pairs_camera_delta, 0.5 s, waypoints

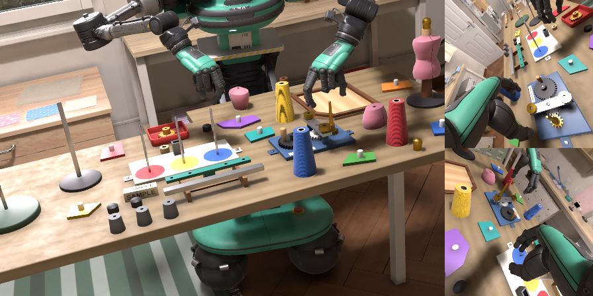R -34 -140 1571, 14 89 42, 77 17 -61, 30, tips 15 24 125, 24 69 125, 6 69 126, -10 40 66, -22 39 60. L 256 -127 1457, 13 90 42, 88 -30 38, 80, tips 15 1 124, 24 -94 126, 6 -94 125, -10 -40 66, -22 -39 60. Camera 671, -14 -90 -42

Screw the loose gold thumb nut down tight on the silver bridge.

R: position x=+1 y=+0 z=+0 rotation rx=-0.2 ry=-0.1 rz=-0.2 grip=+1 thumb thumb_x=+0 thumb_y=+0 thumb_z=+0 middle middle_x=+0 middle_y=+0 middle_z=+0 ring ring_x=+0 ring_y=+0 ring_z=+0 little little_x=+0 little_y=+0 little_z=+0 | L: position x=+43 y=-65 z=+9 rotation rx=-1.0 ry=-6.6 rz=-3.1 grip=-1 thumb thumb_x=+0 thumb_y=-1 thumb_z=+0 index index_x=+0 index_y=+0 index_z=+0 middle middle_x=+0 middle_y=+0 middle_z=+0 ring ring_x=+0 ring_y=+0 ring_z=+0 little little_x=+0 little_y=-1 little_z=+0
